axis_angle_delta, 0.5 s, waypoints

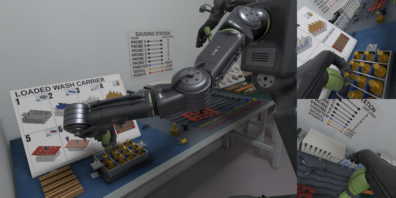R 424 51 363, 0 0 -100, 100 0 0, 96, tips 15 -12 123, 21 106 124, 4 106 125, -13 107 122, -28 104 102. L 146 668 51, 15 -12 -98, -86 48 -19, 5, tips 14 -38 124, 24 -56 125, 6 -59 125, -10 -43 56, -22 -42 51. Base. Camera -444 750 394, 89 -36 -29, -39 -92 -6

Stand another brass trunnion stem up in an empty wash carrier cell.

right position: 0.0 0.0 0.0
left position: 0.1 -0.4 1.9; rotation: -0.79 0.60 0.11 0.2; gripper: 3.3; thumb: 0.1 1.6 0.0; index: 0.0 -1.6 0.0; middle: 0.0 -1.5 0.0; ring: 0.0 0.3 0.3; little: 0.1 0.3 0.3
base: 0.0 0.0 0.0
